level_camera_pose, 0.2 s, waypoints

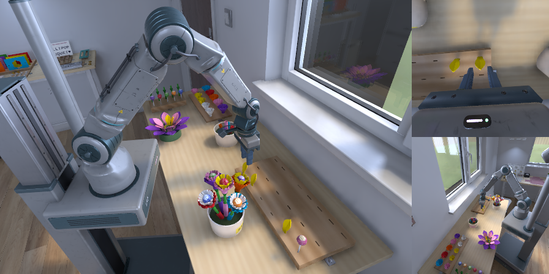R 98 634 716, 2 100 1, -33 0 94, 32. Base. Camera 704, -5 59 81, 100 9 0
R524659429502600501467500594032 B500500500

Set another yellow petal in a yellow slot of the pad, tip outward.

R524660429502600501467500594032
